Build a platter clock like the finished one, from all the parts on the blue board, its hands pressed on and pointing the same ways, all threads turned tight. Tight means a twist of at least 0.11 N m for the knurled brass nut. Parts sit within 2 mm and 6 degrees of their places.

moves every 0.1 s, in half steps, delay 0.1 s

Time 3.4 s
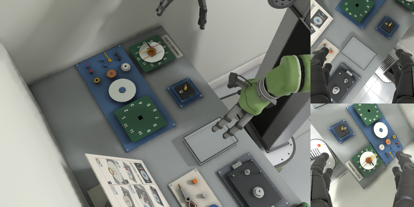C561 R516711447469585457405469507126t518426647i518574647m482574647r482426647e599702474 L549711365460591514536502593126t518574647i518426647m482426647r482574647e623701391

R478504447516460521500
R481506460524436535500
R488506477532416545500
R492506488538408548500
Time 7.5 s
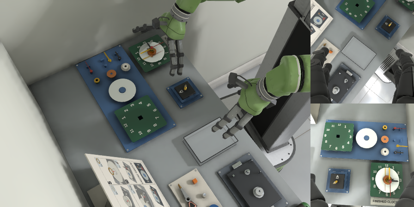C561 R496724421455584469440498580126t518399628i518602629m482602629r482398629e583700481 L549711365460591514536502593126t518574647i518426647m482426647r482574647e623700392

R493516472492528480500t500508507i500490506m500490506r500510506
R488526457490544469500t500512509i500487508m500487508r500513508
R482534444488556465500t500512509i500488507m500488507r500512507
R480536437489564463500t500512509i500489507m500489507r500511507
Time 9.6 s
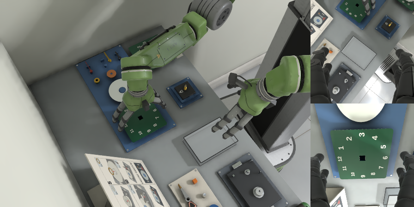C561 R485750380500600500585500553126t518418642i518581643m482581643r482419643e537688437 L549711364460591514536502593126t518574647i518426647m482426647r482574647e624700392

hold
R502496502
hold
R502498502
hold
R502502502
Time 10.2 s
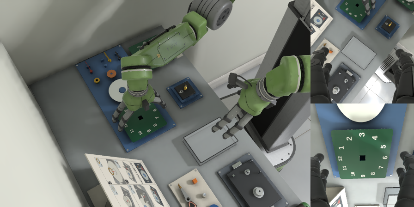C561 R485749380500600500585500553126t518418642i518581643m482581643r482419643e538689437 L549711364460591514536502593126t518574647i518426647m482426647r482574647e624700392

R502518502
R502534502
R502536502
R502530502
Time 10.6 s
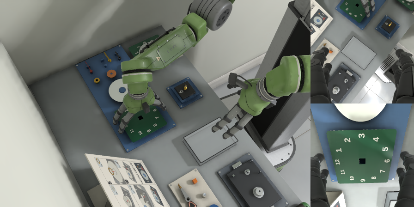C561 R485754380501600500585499553126t518418642i518581643m482581643r482419643e537689437 L549711364460591514536502593126t518574647i518426647m482426647r482574647e624700392

R502518502
R502504502
R502498502
hold
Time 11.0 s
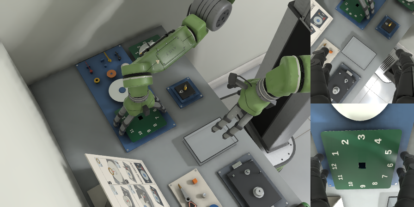C561 R485758381501600500585499553126t518418642i518581643m482581643r482419643e538690437 L549711364460591514536502593126t518574647i518426647m482426647r482574647e624700392

Rt500504502i500497502m500497502r500503502
Rt500510504i500491504m500491504r500509504
Rt500513504i500487504m500487504r500513504
Rt500505501i500498501m500498501r500502501
Rt500502501i500493503m500493503r500507503
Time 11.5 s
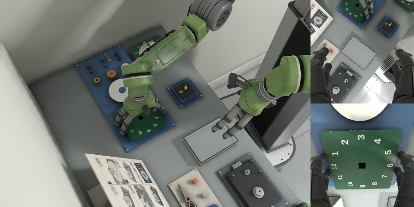C561 R485758381500600500585500553126t518427646i518574646m482574646r482426646e538690437 L549711364460591514536502593126t518574647i518426647m482426647r482574647e624700392

Rt500506503i500485505m500485505r500514505
Rt500510504i500479506m500480506r500519506
R502494502i500483505m500483505
R502486502m500485504
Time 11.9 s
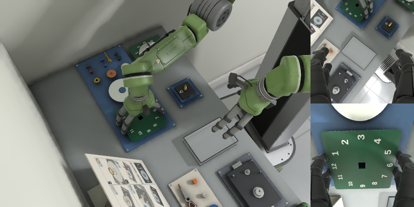C561 R485758381500600500585500553126t518427646i518571647m482571647r482427647e538690437 L549711364460591514536502593126t518574647i518426647m482426647r482574647e624700392

R500474500i500485504
R502468500r500518505
R502478502
hold
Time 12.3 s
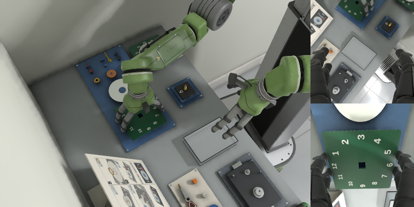C561 R485753380500600500585500553126t518427647i518571647m482572647r482427647e538689437 L549711364460591514536502593126t518574647i518426647m482426647r482574647e624700392

hold
hold
R505476505
R514456511
R539460530
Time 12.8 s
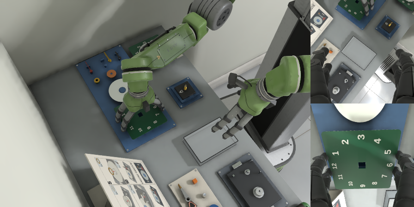C561 R485751381500600500585500553126t518427647i518571647m482572647r482427647e538689437 L549711364461591514536502593126t518574647i518426647m482426647r482574647e624700392

R564474549
R581488565
R590498570
R593504575
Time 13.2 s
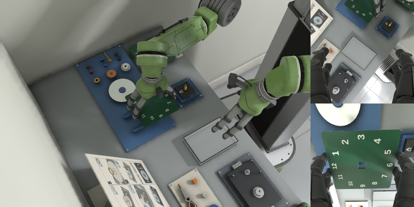C561 R497744390500600499585501553126t518427647i518571647m482572647r482427647e548695447 L549711364460591514536502593126t518574647i518426647m482426647r482574647e624700392

R592504573
R585504565
R571508555
R546522535
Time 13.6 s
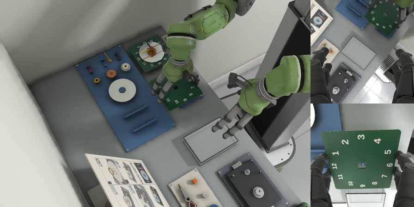C561 R516745405500600499585501553126t518427647i518571647m482572647r482427647e564700463 L549711365460591514536502593126t518574647i518426647m482426647r482574647e623700392

R525538519
R509542508
R502538502
R500524500
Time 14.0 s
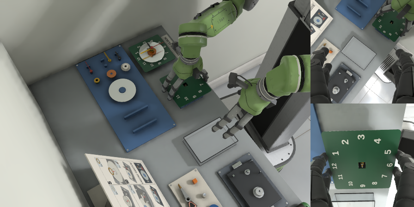C561 R523752410500600500585500553126t518427647i518571647m482572647r482427647e569702470 L549711365460591514536502593126t518574647i518426647m482426647r482574647e623700392

R502512500
hold
R504500503
hold
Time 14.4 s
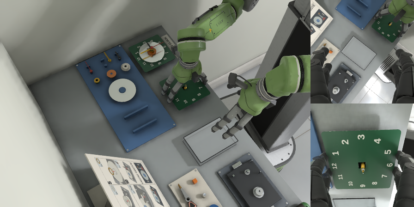C561 R523755410500600500585500553126t518427647i518571647m482572647r482427647e569703470 L549711364460591514536502593126t518574647i518426647m482426647r482574647e623700392

hold
R502504500500498500500
R504508499500496500500
R502508498
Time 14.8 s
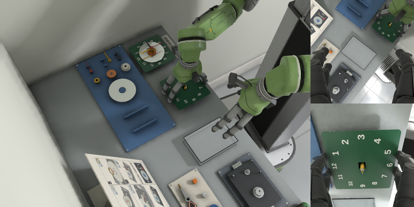C561 R523756410500600500584500554126t518427647i518571647m482572647r482427647e569703470 L549711364460591514536502593126t518574647i518426647m482426647r482574647e623700392

R502506500
R502504502
hold
Rt500511503m500486504r500519505
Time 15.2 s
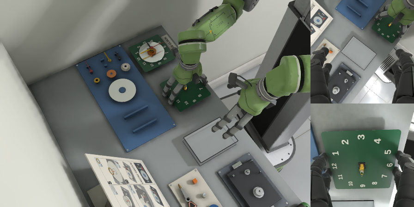C561 R523758410500600500584500555126t518427647i518571647m482572647r482427647e569704470 L549711364460591514536502593126t518574647i518426647m482426647r482574647e623700392

hold
Rt500508502i500489503m500490503r500514504
R500498500t500503501i500496501m500496501r500505502
Rt500499500i500500501m500501500r500499500
Rt500498500i500501500r500498499
Rt500498500i500501500m500501500r500498499
Rt500498499i500501499m500501499r500498499
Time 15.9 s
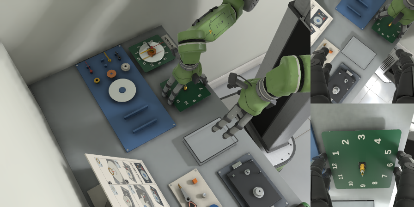C561 R523757410500600500584500555126t518425646i518574647m482574646r482425646e569704470 L549711364460591514536502593126t518574647i518426647m482426647r482574647e623700392

R502498500t500495497i500505497m500505497r500495497
hold
R502494502r500497498
R502468502
R500444502
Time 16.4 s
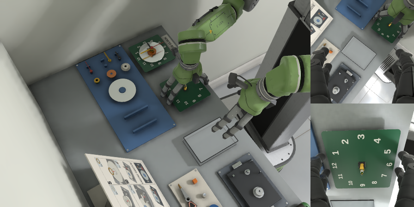C561 R523757410500600500584500555126t518421644i518578644m482578644r482421644e569704470 L549711364460591514536502593126t518574647i518426647m482426647r482574647e623700392

R489442506
R480452510
R484472509
hold
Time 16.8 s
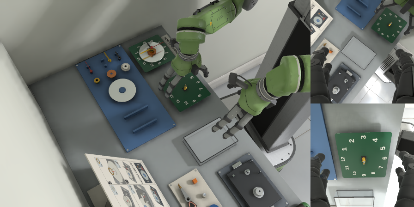C561 R521746411500600500584500555126t518420643i518579644m482579644r482421643e568701469 L549711364460591514536502593126t518574647i518426647m482426647r482574647e623700392

hold
hold
hold
hold
R497480504500496502500t500508504i500495503m500496503r500504503
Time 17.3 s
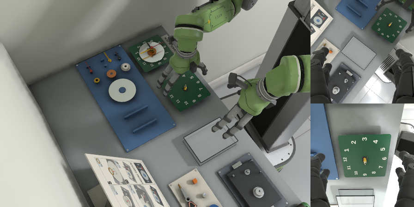C561 R520744411500600500584500555126t518420643i518579644m482579644r482421643e568700468 L549711364460591514536502593126t518574647i518426647m482426647r482574647e623700392

R489462506499490506500t500514503i500490503m500490503r500510503
R470466517496474511500i500489503m500489503r500511503
R450484527495458517500i500490501m500489501r500511501
R437496531496448522500t500501500i500489500m500489500r500511500
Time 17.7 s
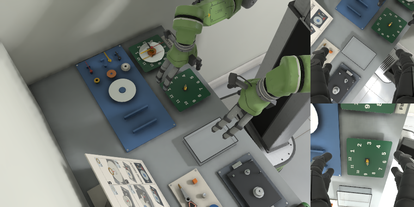C561 R515739413495600497575506566120t518433646i518569647m482569647r482431647e568699469 L549711364460591514536502593126t518574647i518426647m482426647r482574647e623700392

R432504534499442526500t500499500i500489500m500489500r500512500
R430506535501442529500t500502500i500489500m500488500r500512500
R432506536502442531500t500508500i500489500m500488500r500512500
R432506536506444532500t500511500i500489500m500488500r500512500
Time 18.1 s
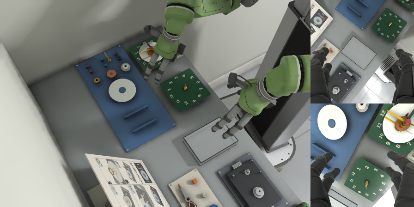C561 R499739420478597491539517591105t518435647i518556647m482556647r482445647e570700472 L549711365460591514536502593126t518574647i518426647m482426647r482574647e623700392

R430506535508444532500t500511500i500489500m500488500r500512500
R430508535512444533500t500509500i500489500m500488500r500512500
R430508535514446535500t500509500i500488500m500488500r500512500
R434510534514450533500t500509500i500488500m500488500r500512500
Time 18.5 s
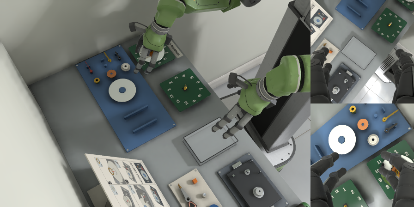C561 R484741428462591485494514599079t518448647i518543647m482541647r482459647e572701474 L549711365460591514536502593126t518574647i518426647m482426647r482574647e623700392

R439512529514456531500t500510500i500488500m500488500r500512500
R457518522510468524500t500510500i500488500m500488500r500512500
R477524514505482515500t500511500i500493500m500495500r500505500
R491518506503492507500t500512500i500494500m500495500r500505500
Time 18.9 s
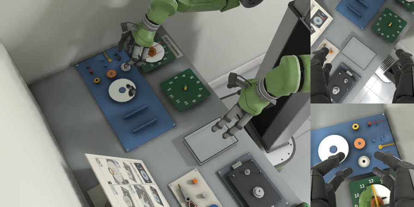C561 R472744433450584479465502593053t518460647i518529647m482528647r482472647e573703475 L549711365460591514536502593126t518574647i518426647m482426647r482574647e623700392

R498512502502498502500t500512500i500496500m500497500
Rt500502500
Rt500503499i500491498m500492498r500508498
Rt500503500i500499500m500499500r500501500
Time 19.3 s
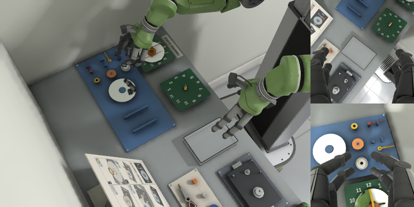C561 R471747433449583479463500593038t518470647i518525647m482524647r482476647e574703475 L549711365460591514536502593126t518574647i518426647m482426647r482574647e623700392

Rt500505500
R500500498t500504501m500503501
R489510494t500502500
R478522490r500499500
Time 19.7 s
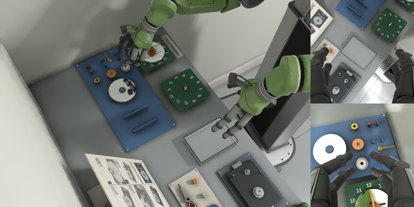C561 R470747433449583479463500593032t518475647i518523647m482523647r482477647e574703475 L549711365460591514536502593126t518574647i518426647m482426647r482574647e623700392

R481530492
R489526496
R498516500
hold
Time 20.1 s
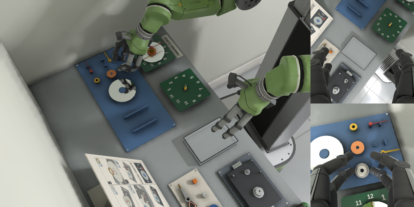C561 R467753431449583479463500593032t518476647i518524647m482524647r482476647e570704473 L548711364461591514536502593126t518574647i518426647m482426647r482574647e623700392

hold
R502498500
Rt500503500i500497500m500497500r500503500
Rt500508500i500491500m500491500r500508500
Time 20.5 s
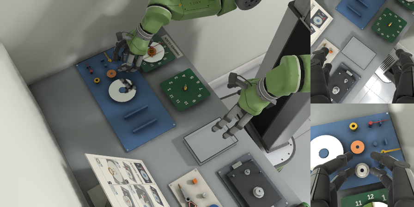C561 R467753432449583479463500593032t518476647i518524647m482524647r482476647e570704473 L549711365460591514536502593126t518574647i518426647m482426647r482574647e623700392

R502502500t500504500i500498500m500498500r500502500
Rt500504499i500492498m500493498r500507498
Rt500502500i500497500m500497500r500502500
Rt500504500i500495500m500495500r500504500
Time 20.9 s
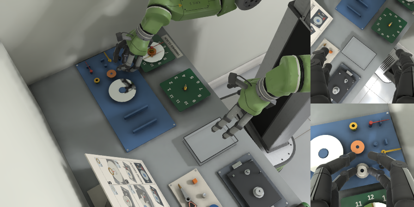C561 R467753431449583479463500593019t518482646i518517646m482518646r482482646e570704473 L549711365460591514536502593126t518574647i518426647m482426647r482574647e623700392

Rm500501501r500499501
Rt500500499i500499500m500498499r500501500
Rt500502499i500495498m500493498r500507498
Rt500506498i500490496m500488496r500512496
R500498500t500507498i500489495m500486495r500514495
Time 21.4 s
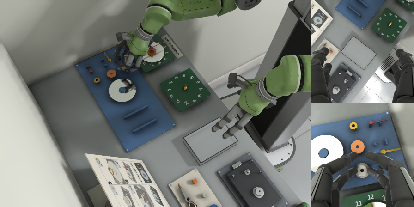C561 R467753431449583479463500593013t518484646i518513646m482517647r482482647e570704473 L549711365460591514536502593126t518574647i518426647m482426647r482574647e623700392

R500494500
R500486500m500486494
R502474500
R502468500
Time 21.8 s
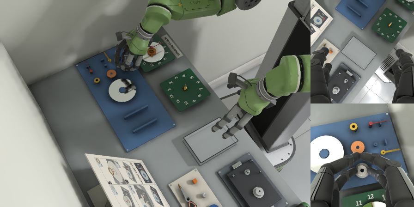C561 R467752431449583479463500593000t518490644i518504642m482517647r482482647e570704473 L549711365460591514536502593126t518574647i518426647m482426647r482574647e623700392

R502478500t500501499
hold
hold
hold
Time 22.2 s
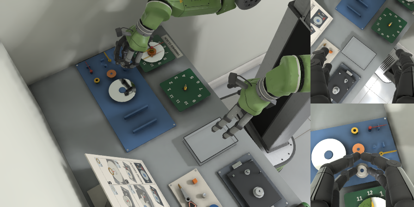C561 R467748431449583479463500593000t518490644i518504642m482517647r482482647e570704473 L549711365460591514536502593126t518574647i518426647m482426647r482574647e623700392

R502476500500496500500
R506456499500490500500
R526456491500486500500
R553466480502484498500
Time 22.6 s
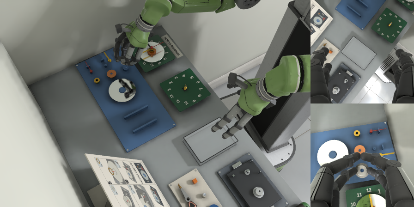C561 R468742431450583477458500591000t518490644i518504642m482517647r482482647e570703473 L549711365461591514536502593126t518574647i518426647m482426647r482574647e623700392

R577482468502482498500
R595496459500482500500
R604502455498480500500
R604502455498480500500
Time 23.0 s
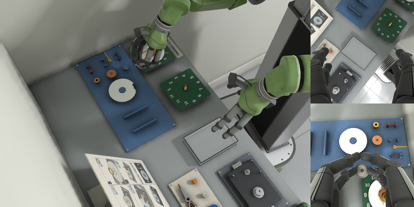C561 R486739423453584471447499585000t518490644i518504642m482517647r482482647e579702477 L549711365461591514536502593126t518574647i518426647m482426647r482574647e623700392

R604504457500480500500
R602504457500478500500
R598504458498480500500
R591506461498482500500
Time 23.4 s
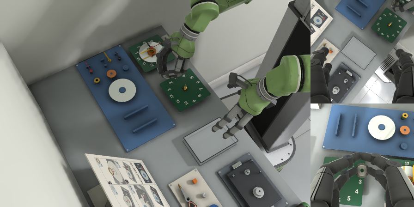C561 R508739413458584465435499576000t518490644i518504642m482517647r482482647e587700488 L549711365460591514536502593126t518574647i518426647m482426647r482574647e623700392

R569508471498486500500
R543510480498490500500
R520512490
R507510497
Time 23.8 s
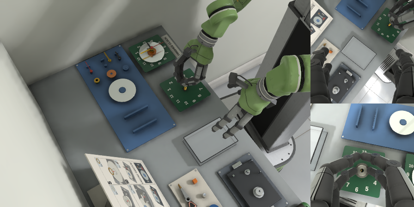C561 R521741408461583461428499570000t518490644i518504642m482517647r482482647e587699496 L549711365460591514536502593126t518574647i518426647m482426647r482574647e623700392

hold
hold
R502500500
hold
hold
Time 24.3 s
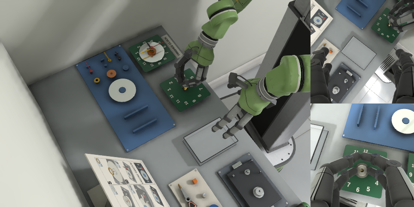C561 R521742408461583460428500569000t518490644i518504642m482517647r482482647e587699497 L549711365460591514536502593126t518574647i518426647m482426647r482574647e623700392

R500510500
R500522500
R500530500
R498532500
